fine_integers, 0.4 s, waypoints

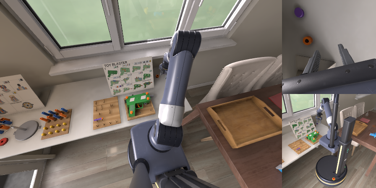R 561 -210 855, 12 -8 -99, -90 -44 -8, 48. Base. Head -13 58. Camera 9 137 1519, 52 -12 -85, -23 -97 0
56071,-21044,85514,26502,-16651,2329,4765,0,0,0,-2284,10115

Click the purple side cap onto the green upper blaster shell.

64789,-25533,84210,28685,-11164,3258,4765,-1,4,0,-2284,10114
